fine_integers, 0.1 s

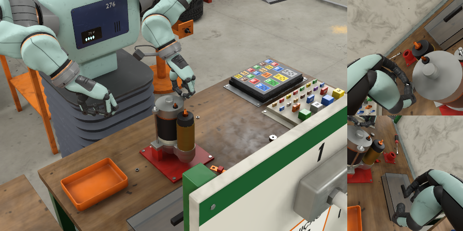R 447 -218 252, 0 1 -100, 76 65 0, 8, tips 15 25 91, 15 54 92, 6 36 62. L 421 46 180, 0 -1 -100, -98 -21 0, 0, tips 14 -30 91, 16 -47 92, 6 -38 53. Base. Camera 1133 -520 795, -64 48 -60, 62 79 -3
44679,-21823,25159,-13212,-28486,-89,786,1472,2469,9055,1451,5425,9200,565,3603,6197,42096,4558,17975,24414,-19683,31,44,1440,-2972,9097,1610,-4750,9230,564,-3803,5262,0,0,0

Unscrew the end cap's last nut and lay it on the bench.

44678,-21799,25138,-13211,-28484,-87,834,1480,2475,9055,1451,5421,9194,564,3608,6213,42084,4615,17952,28183,-13893,0,0,1670,-4529,8156,1837,-3250,8202,563,-3754,5326,2,10,-1
